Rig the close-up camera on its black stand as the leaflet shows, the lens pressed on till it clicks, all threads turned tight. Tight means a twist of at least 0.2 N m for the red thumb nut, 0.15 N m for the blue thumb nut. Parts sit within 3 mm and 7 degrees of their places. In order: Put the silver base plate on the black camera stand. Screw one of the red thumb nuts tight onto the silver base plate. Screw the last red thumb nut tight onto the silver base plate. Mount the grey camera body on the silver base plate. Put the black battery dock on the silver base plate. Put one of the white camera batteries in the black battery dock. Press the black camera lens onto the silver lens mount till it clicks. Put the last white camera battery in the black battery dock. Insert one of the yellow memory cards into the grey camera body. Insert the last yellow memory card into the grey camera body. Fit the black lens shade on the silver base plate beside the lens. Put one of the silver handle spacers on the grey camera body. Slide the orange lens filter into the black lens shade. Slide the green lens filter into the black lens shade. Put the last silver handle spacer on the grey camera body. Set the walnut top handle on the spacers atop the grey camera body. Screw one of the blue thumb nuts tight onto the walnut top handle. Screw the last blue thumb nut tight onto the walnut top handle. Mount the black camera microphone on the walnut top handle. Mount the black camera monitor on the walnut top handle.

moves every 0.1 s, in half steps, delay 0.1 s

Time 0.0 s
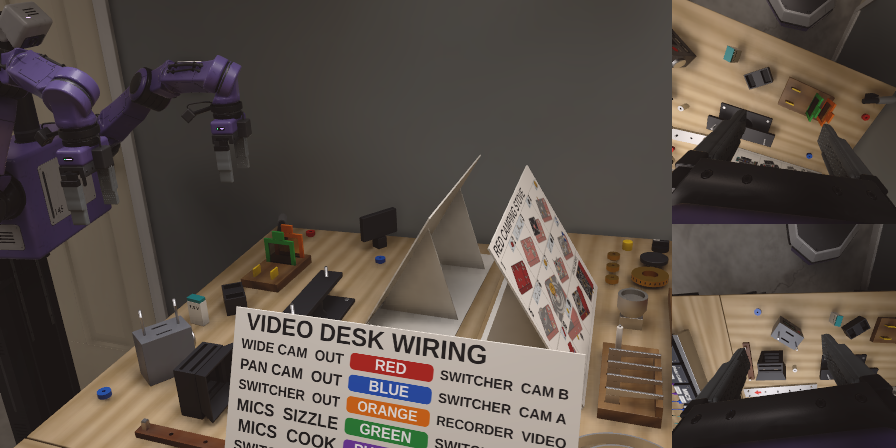C522 R377612544500600500523500597094e322554607 L431622619500600500523500597094e375581681

hold
L502498504
L507492521501500498500
L515480552504500495500
L524468592506500492500e491448564
L526458632508500493500e481432589
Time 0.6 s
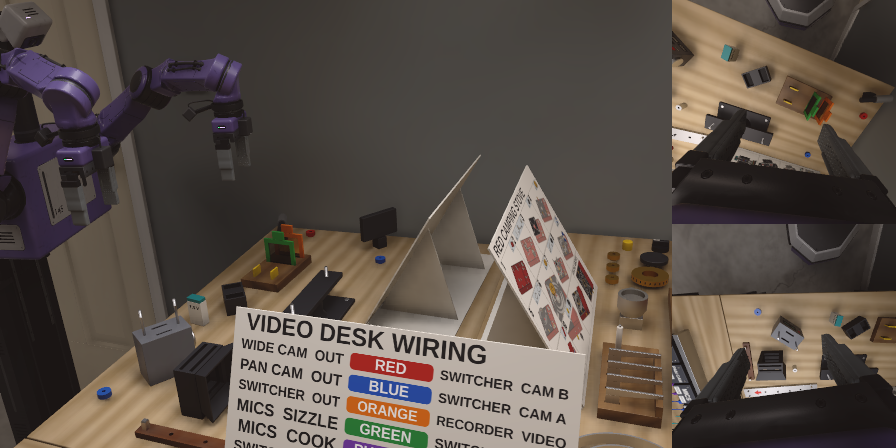C522 R378612543500600500523500597094e322554607 L432620624502600501523499597094e375577686

L520454663506498495500e471424609
L507458680e460424623
L493470682500498503500e449432630
L477482670498500506500e446446625
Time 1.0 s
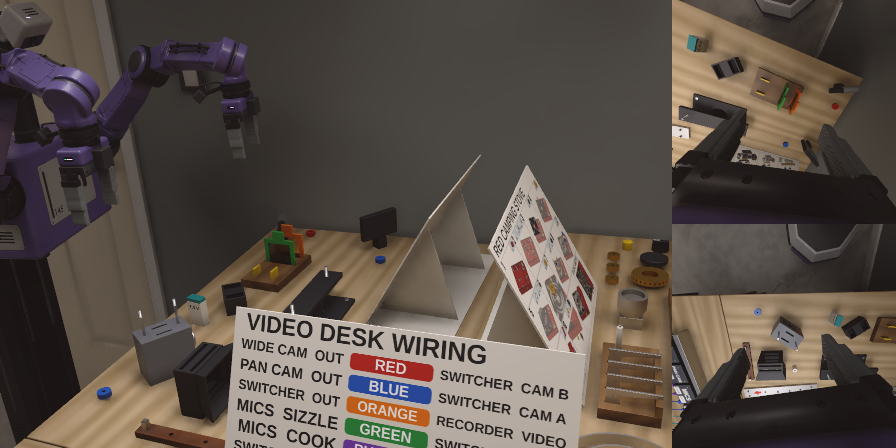C522 R378612544500600500523500597094e322554607 L436614646505600504522495597094e371567700

L467494644494500508500e447460611
L464502609494502508500e454474588
L472506569495502506500
L484504533
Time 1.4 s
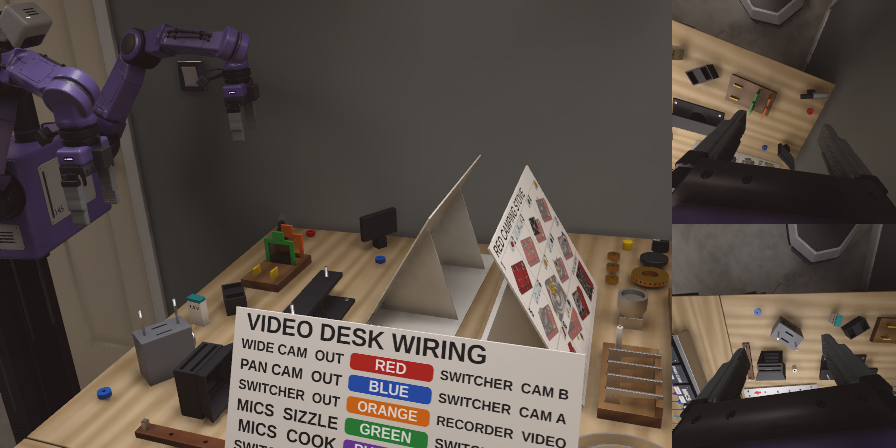C522 R377612544500600500523500597094e322554607 L431612673501600500523499597094e361559722

L494502511
hold
hold
hold
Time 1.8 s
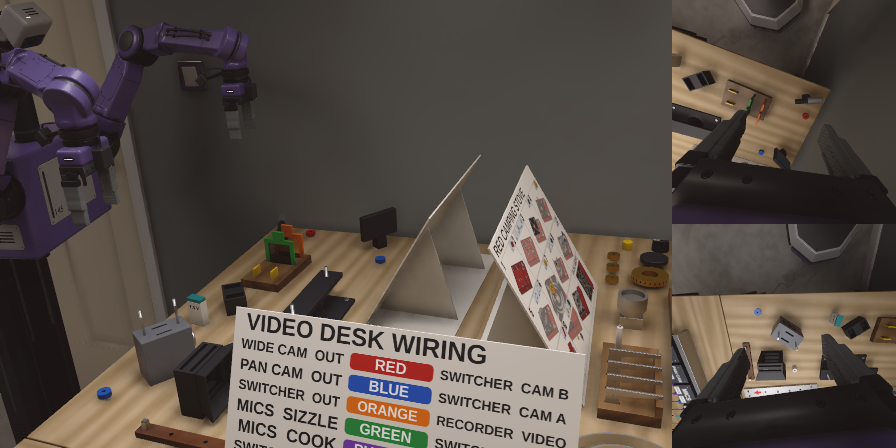C522 R378612544500600500523500597094e322554607 L430612676500600500523500597094e361559724

hold
R497502500502500501500
R494514501504502505500e499498489
R488530503509502512500e500496474
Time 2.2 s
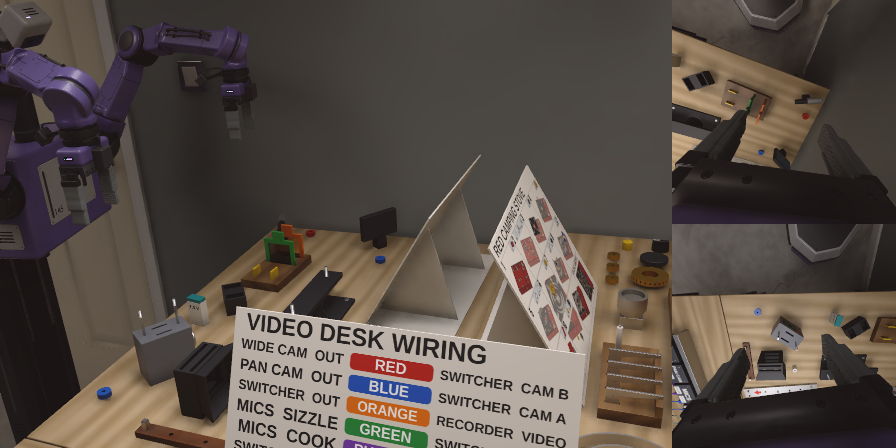C522 R377612544500600500523500597094e322554607 L430612676500600500523500597094e361559724

R479548507514504518500e498492458
R471562511518504526500e495490441
R466574517520504533500e493490424
R462580523522500537500e493494408
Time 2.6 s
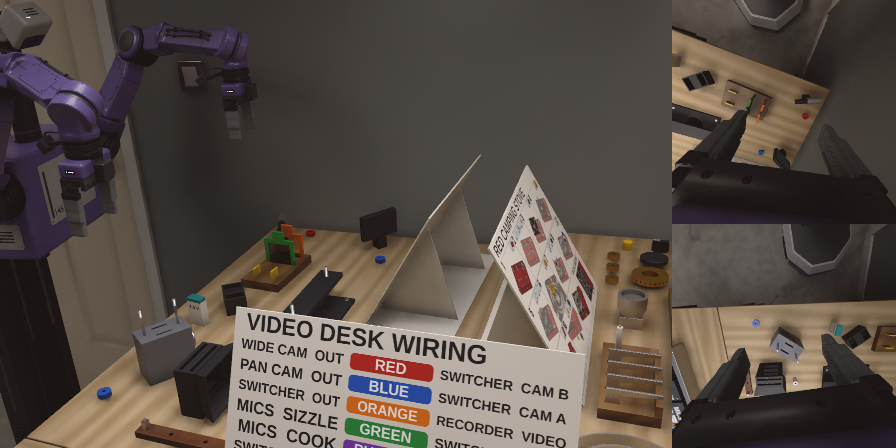C522 R374620545489599508526495597094e322552598 L430612676500600500523500597094e361559724

R458582528521496539500e488498395
R457578532518492539500e484506384
R459572536515488537500e480514373
R466564537511484531500e476524368
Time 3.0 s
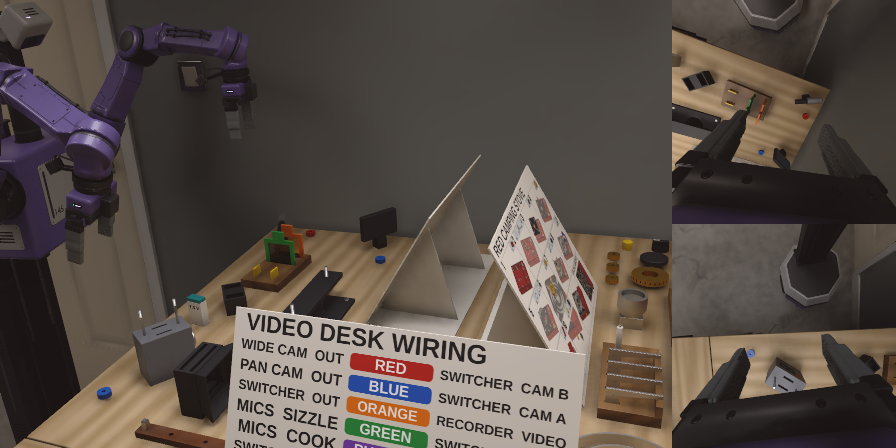C522 R367633550467592519525489596094e319553579 L430612676500600500523500597094e361559724

R476552534506482522500e472534364
R488542529500480513500e466546365
R501528521494480501500e462558369
R512518514490482490500e457568376
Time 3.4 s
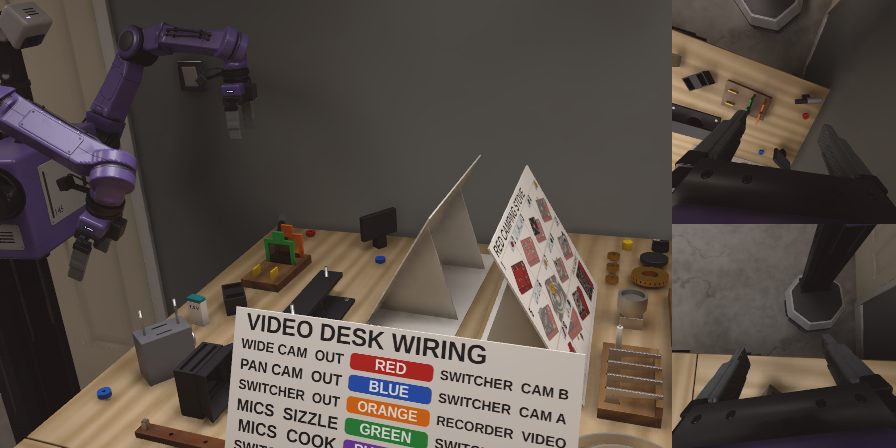C522 R363642555454587518518489598094e315557563 L430612676500600500523500597094e361558724

R525506507487488477500e454576386
R533494500486494469500e451580396
R540484491485502461500e452582409
R542476485486508459500e453582420
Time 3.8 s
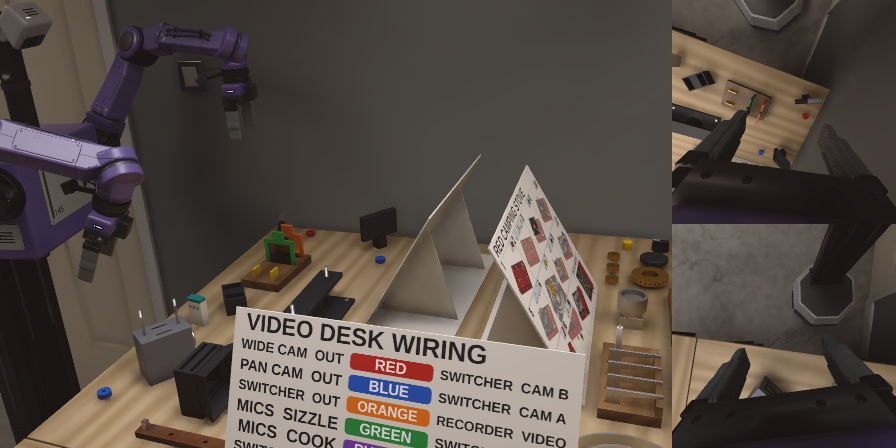C522 R367643556463593507508495600094e306572539 L430612676500600500523500597094e361559724

R540472478488514457500e458580434
R537468475491516460500e461574446
R530470475493518464500e466564459
R523472477493516469500e473552469
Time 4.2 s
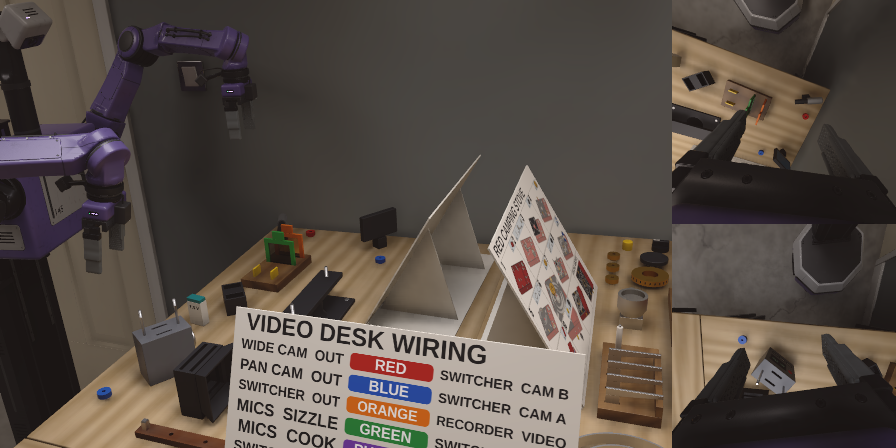C522 R373639553484599503514500599094e301582531 L430612676500600500523500597094e361559724

R516478482494514478500e479538478
R510484487497510485500
hold
hold
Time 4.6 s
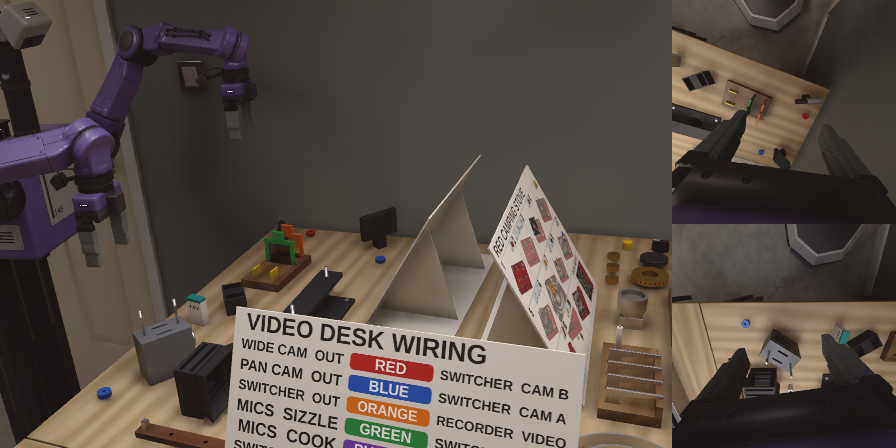C522 R377635550500600500523500597094e297590527 L430612676500600500523500597094e361559723

hold
hold
R500498500 L500496500
R500486500e503486500 L500486500e500486500
R500470500e501470498 L500470500e500468500
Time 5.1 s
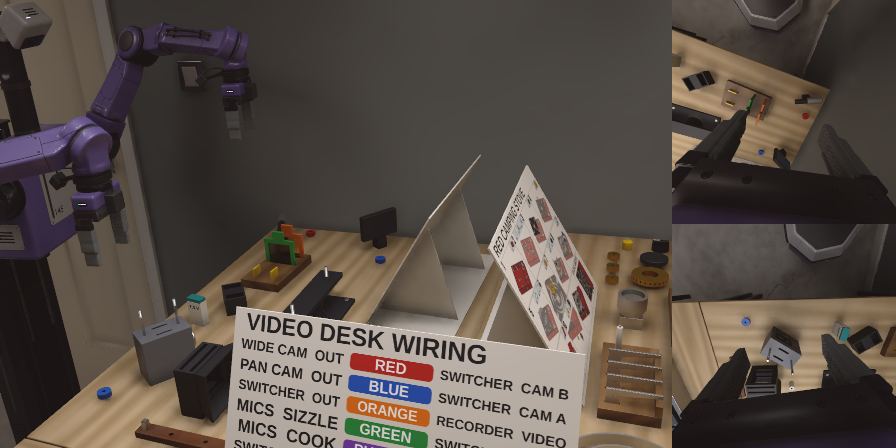C522 R377635550500600500523500597094e296590527 L430612676500600500523500597094e361559723

R500452500e501452498 L499452502e500450500
R500438500e502442501 L499438502e498442499
R499432502e500438503 L499432502e497442498
R500436500e500440503 L500436500e500444497
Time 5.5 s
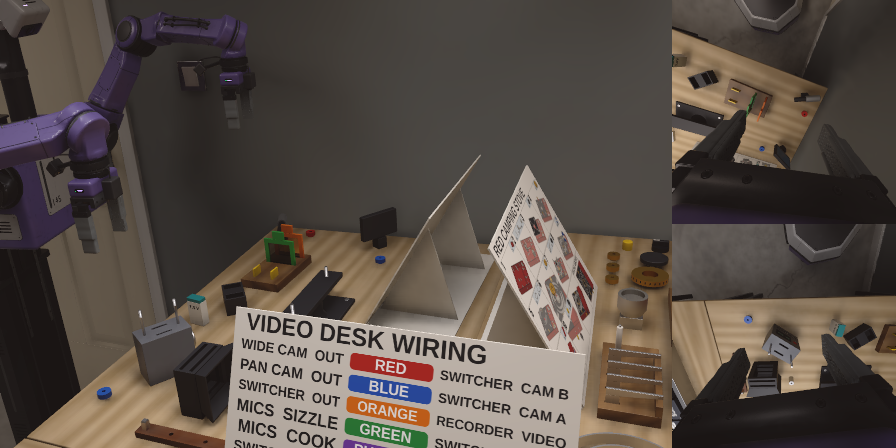C522 R377625549500600500523500597094e297581527 L430603676500600500523500597094e361550723

R500440500e500442503 L500440500e498446499
R500446500e500446500 L500446500e500446500
R500446500e500446500 L500446500e500446500
R499446502e500446500 L500446500e500446500
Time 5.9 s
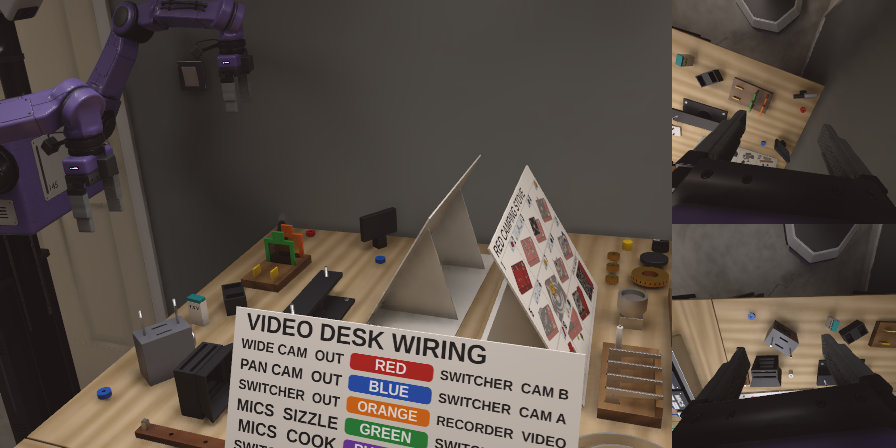C522 R377616549500600500523500597094e297574527 L430594676500600500523500597094e360543723

R499448502e500446500 L500446500e500446500
R499448502e500446500 L500448500e500446500
R500456500e501450498 L500456500e500446503
R500468500e501462496 L500468500e502456504
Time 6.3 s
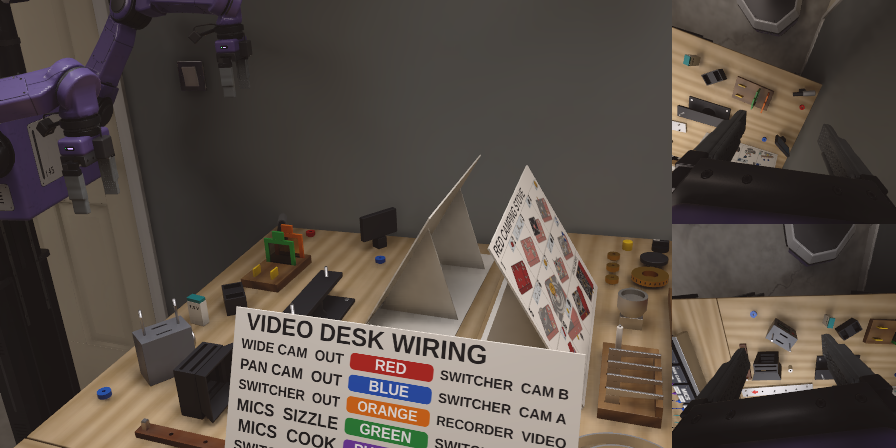C522 R377608550500600500523500597094e297565527 L430585676500600500523500597094e361534723

hold
hold
L500500500
hold
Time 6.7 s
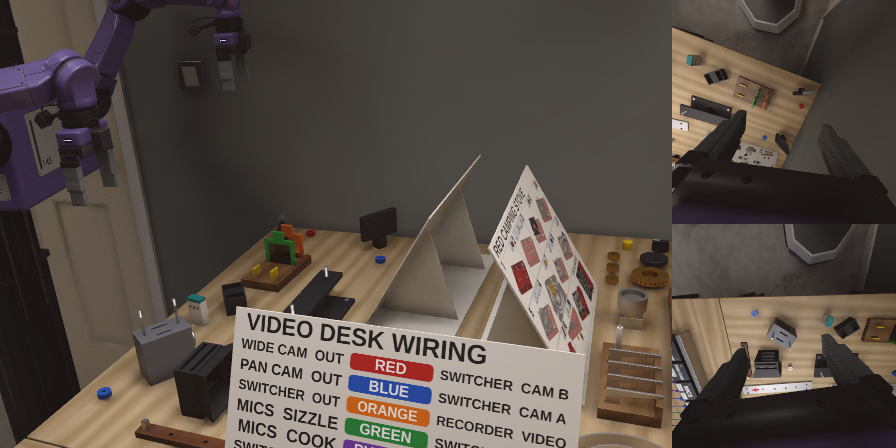C522 R377605550500600500523500597094e297560527 L430582676500600500523500597094e361528723

hold
hold
B502500499
B509500498
B519500495
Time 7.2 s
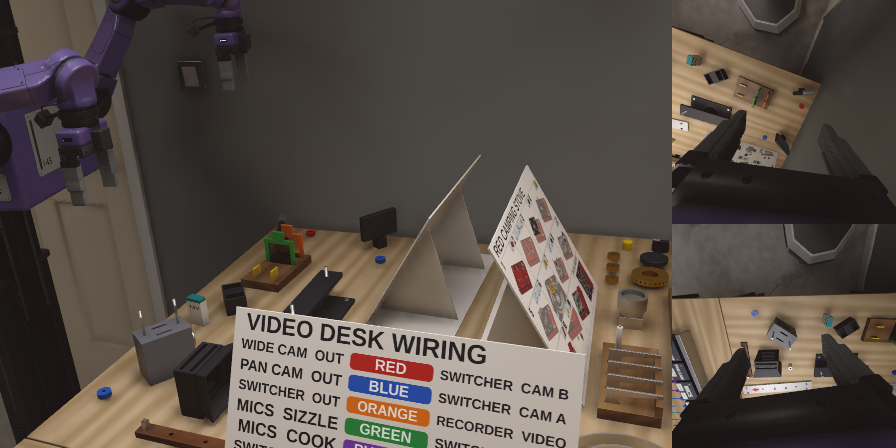C522 R377605549500600500524500597094e297560526 L430582675500600500523500597094e362528723

B531500492
B541500489
B551499486
B559499484
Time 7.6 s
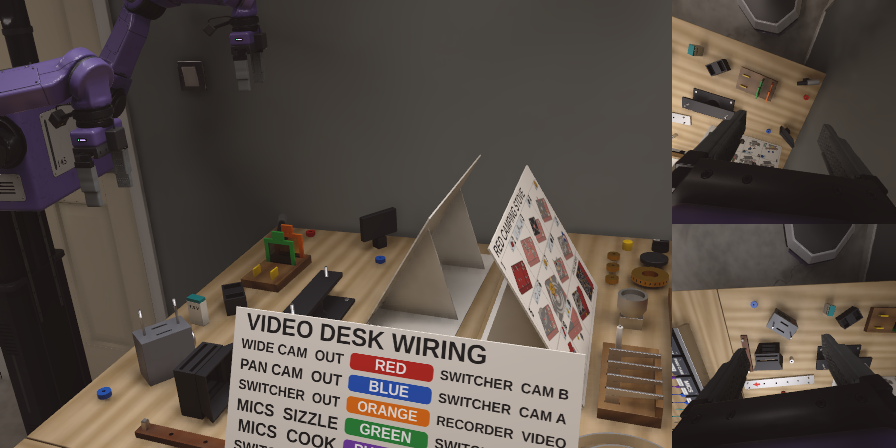C522 R389605543500600500526500596094e309560523 L446582668500600500526500597094e379528717

B565499482
B569499483
B572499481
B573499481
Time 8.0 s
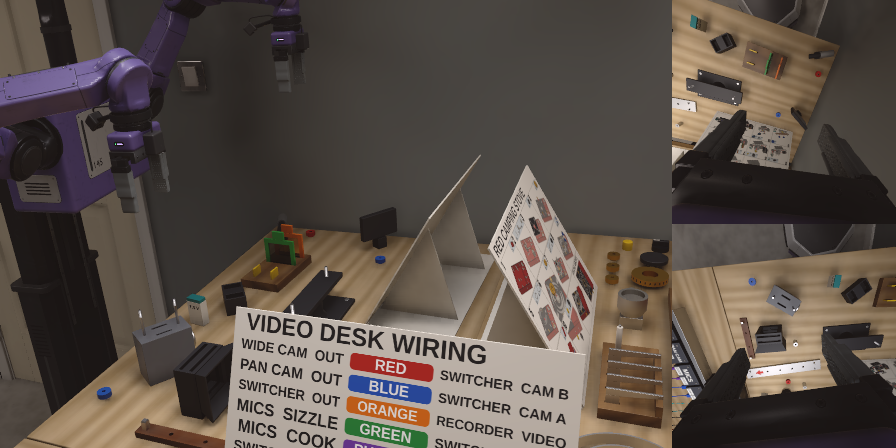C522 R410605531500600500531500595094e328560515 L473582653500600500531500595094e408528706

B572499481
R498500499 B569499481
B564499483
R497498500 B557499484
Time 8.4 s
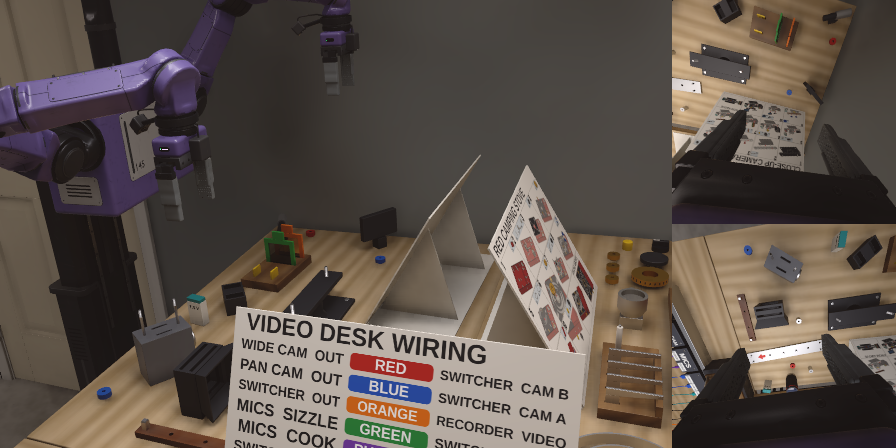C522 R431605518500600500536500593094e348560506 L500583636500600500536500593094e437528693

B549499487
B539499490
B529500493
B518500497
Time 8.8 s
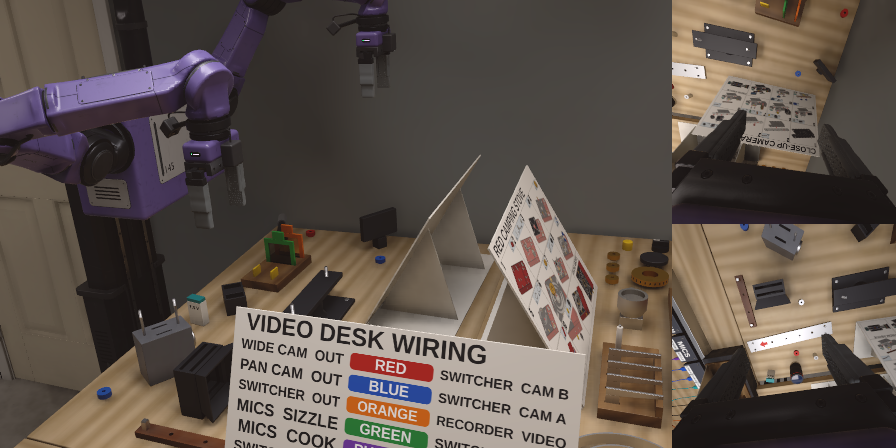C522 R443605509500600500539500592094e359560500 L516583625500600500539500592094e455528684

hold
hold
hold
hold
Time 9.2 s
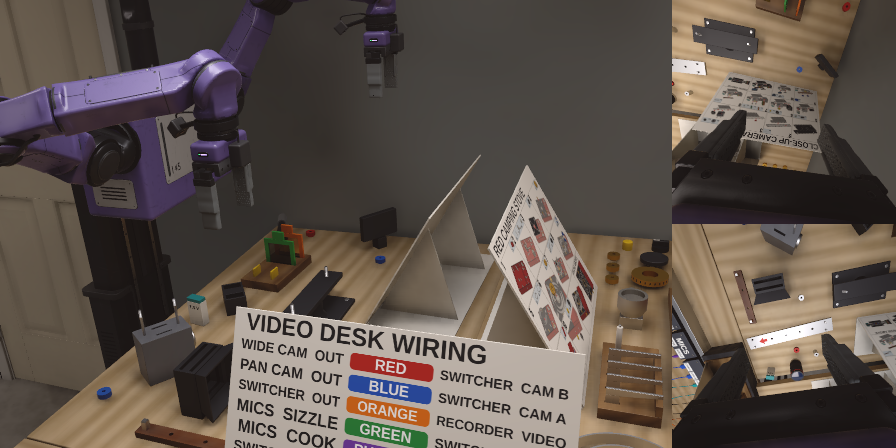C522 R444605509500600500539500592094e361560500 L517582625500600500539500592094e457528683

hold
hold
hold
hold
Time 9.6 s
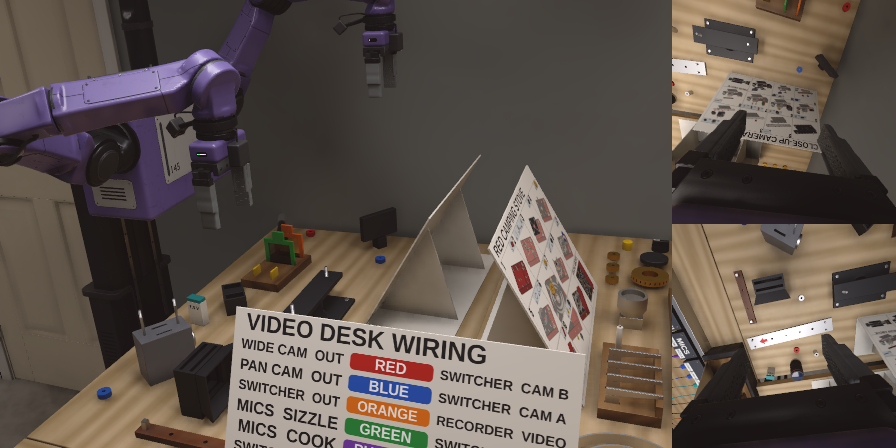C522 R444605509500600500539500592094e361560500 L517583625500600500539500592094e457528683

hold
hold
R500500500
hold
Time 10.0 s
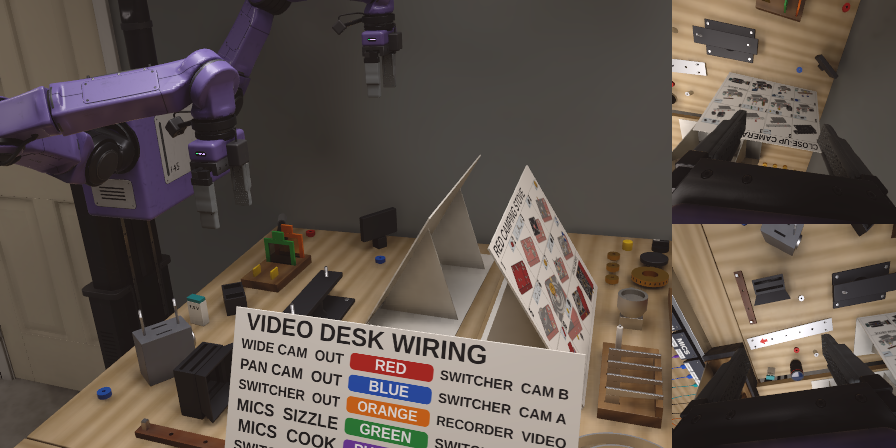C522 R444605509500600500539500592094e361560500 L517582625500600500539500592094e457528683

R500500500500500500486
R504498498500508500500 L499518502
R512498494500520500500e514500498 L499542502
R526528490500538500500e524506496 L500576500
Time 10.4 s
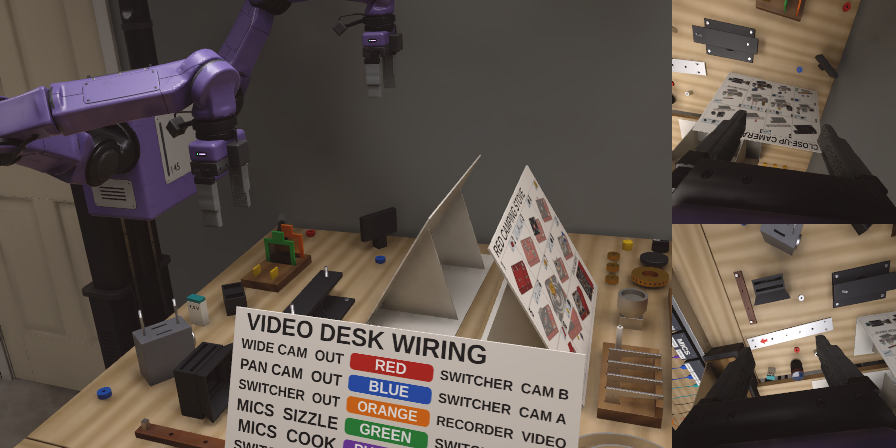C522 R444605509500600500543500590080e361559500 L516585625500600500539500592094e457529684

R539570485500554500500e532512492 L503598500
R548610481500566500500e539512492 L503610500
R550628478500570500500e548510494 L502606501
R550632478500572500500e554502499 L500594500
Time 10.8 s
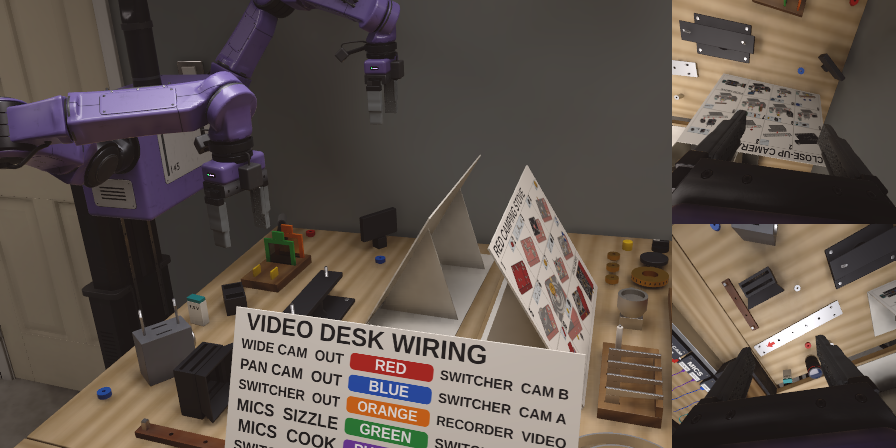C522 R451619506499600500570500571080e368561499 L517602625500600500539500592094e460531685

R548632477500574497500 L497580500
R550632478500574497500 L497556500
R550634478500574497500
R550634478498574499500e583520507
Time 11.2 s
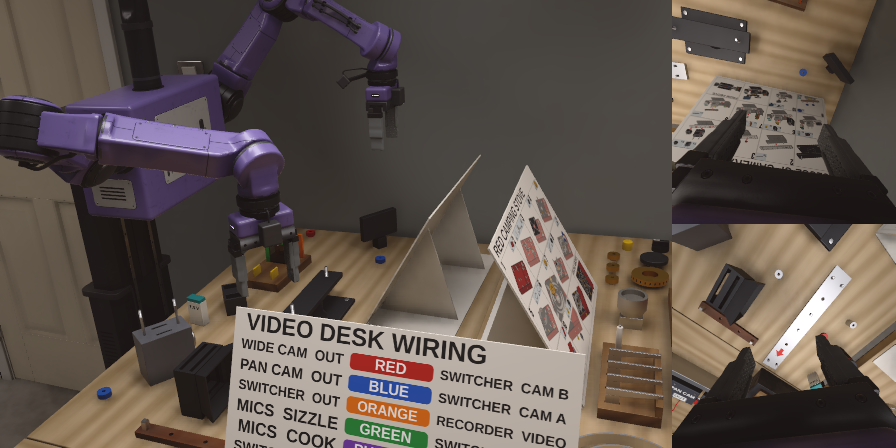C522 R458638503499600500591501541080e376561499 L517612625500600500539500592094e463533684

R551634477498574499500e587530509
R550632478498574496500e590540512
R550632478498572496500e589548516 L500500500
R543624480498566496500e581552517
